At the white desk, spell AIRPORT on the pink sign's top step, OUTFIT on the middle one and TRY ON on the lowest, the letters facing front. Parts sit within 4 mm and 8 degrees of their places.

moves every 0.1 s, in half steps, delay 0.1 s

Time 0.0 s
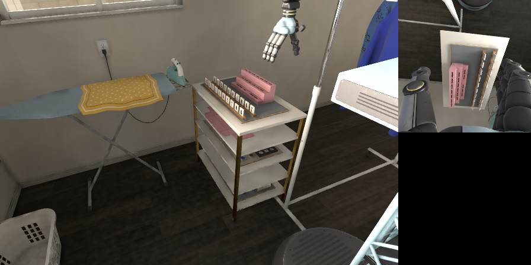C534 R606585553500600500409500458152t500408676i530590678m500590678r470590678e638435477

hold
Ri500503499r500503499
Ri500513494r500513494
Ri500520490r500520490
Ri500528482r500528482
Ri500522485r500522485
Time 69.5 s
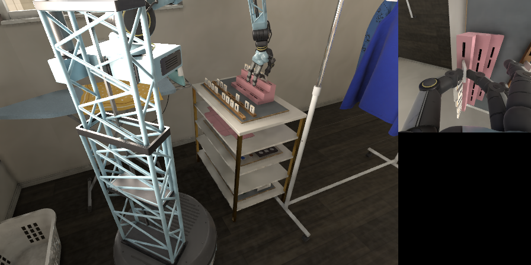C534 R599629600522595523412529464001t500486675i530594676m500511677r470598675e542474523

R505508517478504509500t500501499m500498499
R497506506t500499500m500501500
hold
Rt500499500m500501500
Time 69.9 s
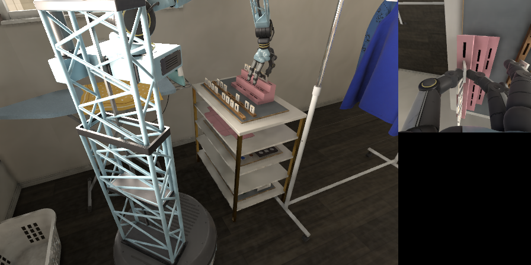C534 R600630602516598510409519462002t500486675i530594676m500511677r470598675e544481525

Rm500501500
Ri500502499m500501500r500502499
Rm500501500
hold
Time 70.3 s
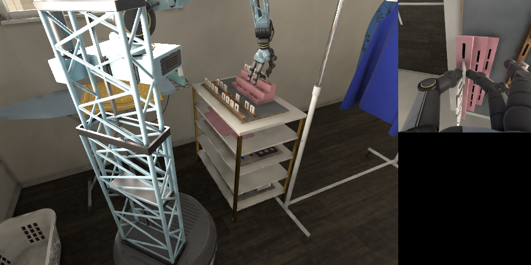C534 R600631601516598510409519463006t500484675i530595676m500513677r470598675e544481525

R499500501
R497496500
R497488500
R494476497e492480500
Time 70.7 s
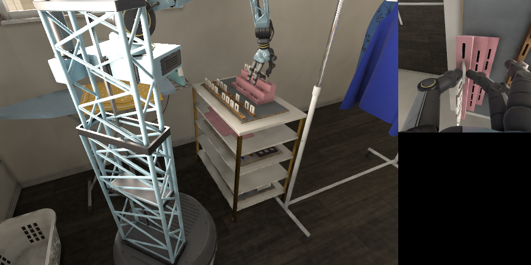C534 R600630601516598510409519463006t500483675i530596675m500513677r470600675e544481525

R493462496e487468495
R485462481t500498500m500503500
R476474460499500501500t500497500i500502499m500504500r500502499
R464494432497500506500i500515492r500513492
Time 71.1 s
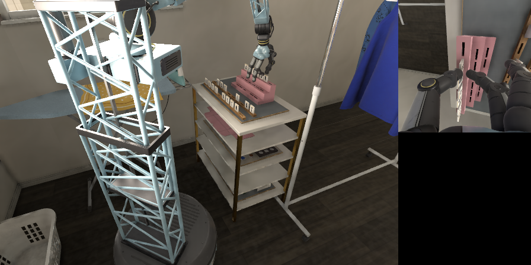C534 R598624600516598510409519463007t500484675i530596675m500514677r470600675e542475524

R456510415496500507500i500520489m500503501r500518488
R452524402494502511500t500498501r500519487
R451532401493502513500i500515489r500513490
R451538401491500514500i500510492r500508493
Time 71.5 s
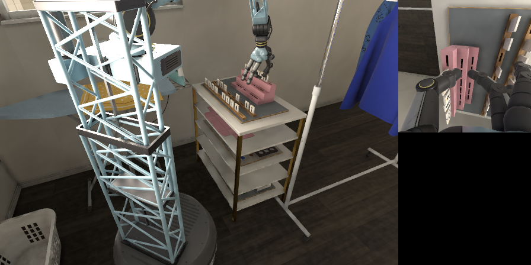C534 R590625584513599508408515462013t500481675i530614666m500518678r470616664e542467518

R452542402491500514500i500508494
R453546404493500513500r500505496
R455552408494500511500r500505496
R459558415494500508500
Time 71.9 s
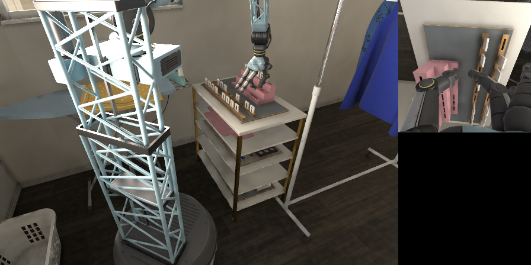C534 R581634564504600503408505462015t500480676i530624657m500518678r470619662e545467510

R463562428r500504497
R473558445497500503500
R485544470
R495528486
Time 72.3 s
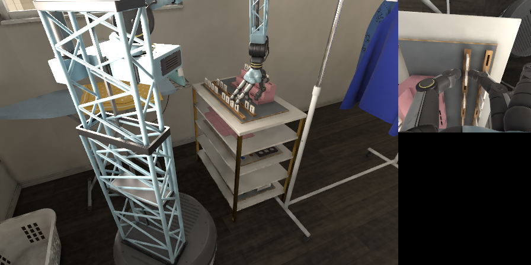C534 R574644550501600500407501462015t500479676i530624657m500518678r470624657e548471508

Ri500500499
R499502501
Ri500501499
hold
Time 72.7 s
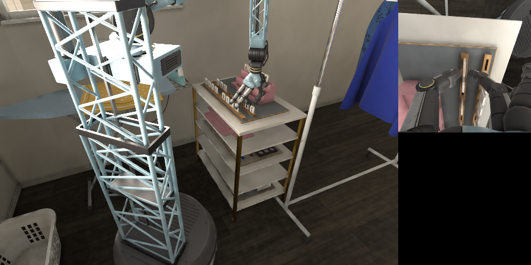C534 R573649547500600500407500462015t500479676i530623658m500518678r470624658e549474509

R500502500
R500512500
R500522500t500502500m500498500
R500528500t500506500m500495500
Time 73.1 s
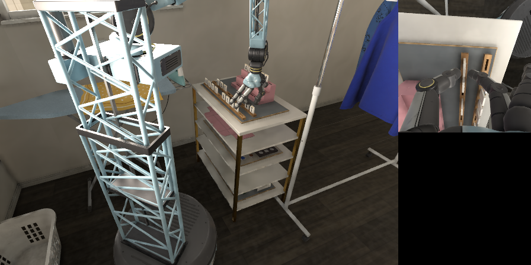C534 R573650547500600500407500462015t500479676i530625656m500518678r470624658e549474509

R500524500m500495500
R500516500500502500500t500506500m500495500
R500510500t500506500m500495500
Rt500506500m500494500
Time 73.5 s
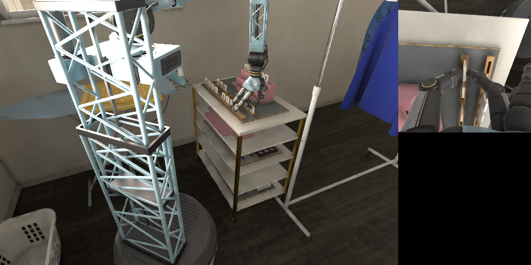C534 R573655548500600500407500462006t500484676i530625657m500514678r470624658e551478511

Rt500502499i500499501m500496498
Rt500504498i500495504m500492496r500498501
Rt500506496i500493506m500487493r500494505
Rt500507496i500493506r500491508
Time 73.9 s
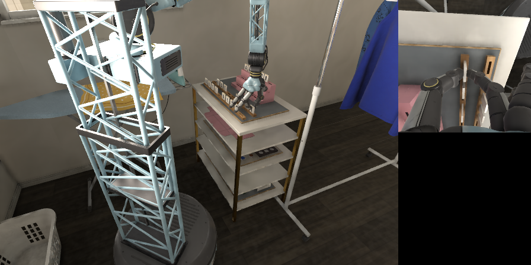C534 R573655548500600500407500463002t500487676i530624658m500512678r470623658e551479511

R499496499t500508497i500492506m500487495r500492506
R500486500i500492506r500494504
R501472499i500492506r500495504
R501458499i500492505r500493504
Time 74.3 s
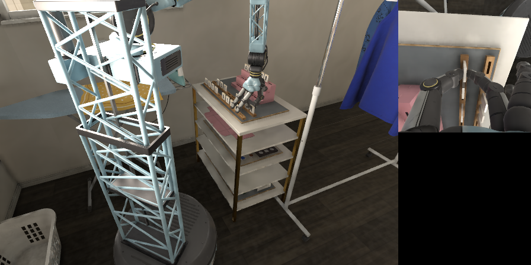C534 R573655547500600500407500463001t500487676i530614665m500511678r470612668e550478511

R510446513501498499500i500492505r500494504e489460483
R526438536506498497500i500492505e488460487
R544436558509498495500i500492505r500495502e487468493
R556440571512500489500i500493504r500497501e486472500
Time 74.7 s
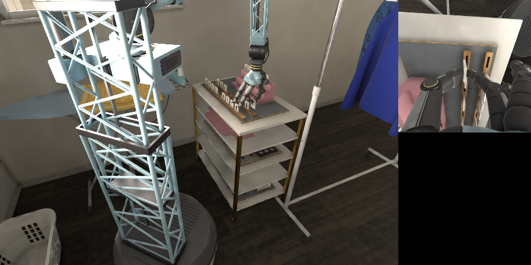C534 R575645550501600501407502462001t500487676i530605671m500511678r470605672e548471508

R561444582516500485500e486478505
R564448588519498482500r500495502e484482512
R565452587519498479500e485490517
R568456590519498479500i500498500r500494503e487496521
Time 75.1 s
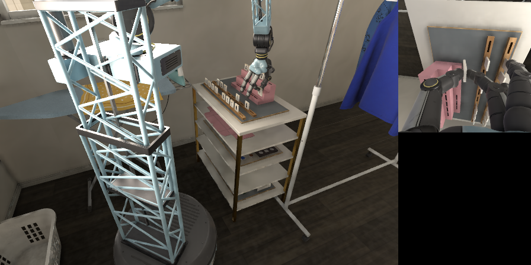C534 R587633566510599511408513462001t500487676i530599675m500511678r470601673e546466509

R565464587517498484500e494506522
R561476582513498488500i500498501r500497501e502520523
R550490565509498492500i500498501e507528519
R533506543e507528516
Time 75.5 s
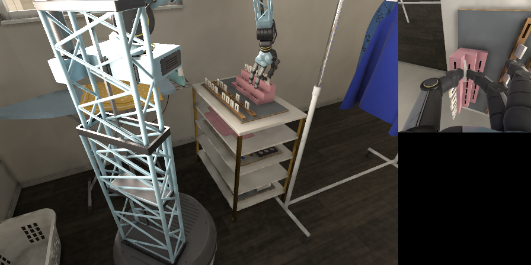C534 R600626584520595522411527463001t500487676i530597675m500511678r470595676e545467512

R516510523e505522511
Re501510507
R501502501
hold
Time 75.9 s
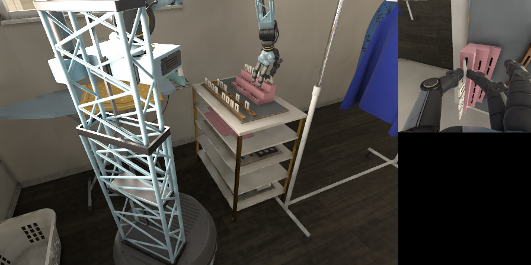C534 R604627590521595524412529463001t500487676i530595676m500511678r470594676e546472515

hold
R496504498500502500500
R493506498499502499500
R492508497
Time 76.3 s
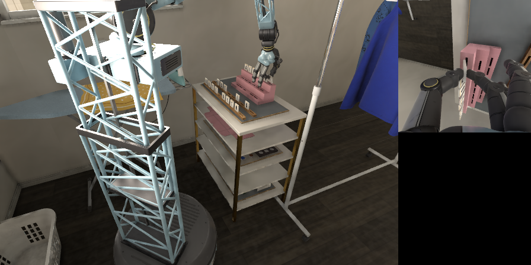C534 R604627590522595524412529464001t500487676i530595676m500511678r470594676e546472515

R495506494
R500506492498500504500
R506506492496500507500
R511508503484504512500
